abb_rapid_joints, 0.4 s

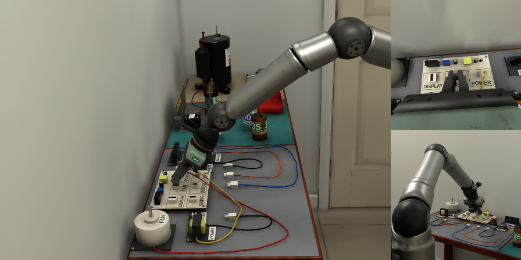R joints -26 60 -22 70 23 16 1, 804 161 49, 61 1 -79, 1 -100 0, 11. Torso joints 476. Camera 590 1291 700, 12 -91 -41, -99 -9 -8
MoveAbsJ [-26.4,59.7,-21.9,70.5,22.9,16.4,0.7], vmax, fine, tool0;
g_MoveTo 10.6;
Set_torso [476.2];

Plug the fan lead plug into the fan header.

MoveAbsJ [-24.6,64.1,-23.2,59.1,22.1,32.0,3.1], vmax, fine, tool0;
g_MoveTo 0.0;
